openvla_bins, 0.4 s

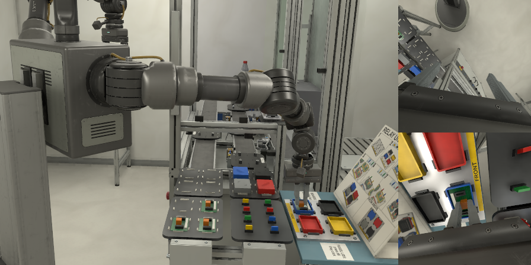R 332 222 1365, 4 96 29, -100 2 6, 15. L -313 -266 1569, -2 96 26, -68 -21 71, 110. Base. Camera 598, 2 -96 -26

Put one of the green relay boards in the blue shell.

130 131 130 123 126 137 1 128 128 128 128 128 128 255 128 128 128
